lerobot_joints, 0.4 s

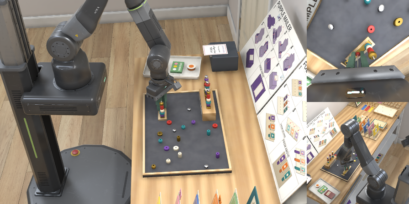R joints 5 45 111 0 23 29, 422 -98 32, 0 0 -100, -57 -82 0, 15. Torso joints 488. Camera 597 -1517 1244, -11 76 -64, 99 9 -6
{"j1.pos": 5.2, "j2.pos": 45.3, "j3.pos": 111.2, "j4.pos": 0.3, "j5.pos": 23.5, "j6.pos": 29.4, "grip.pos": 13, "t1.pos": 487.9}

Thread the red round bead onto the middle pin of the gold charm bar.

{"j1.pos": 5.2, "j2.pos": 45.4, "j3.pos": 111.2, "j4.pos": 0.4, "j5.pos": 23.3, "j6.pos": 29.4, "grip.pos": 26, "t1.pos": 487.8}
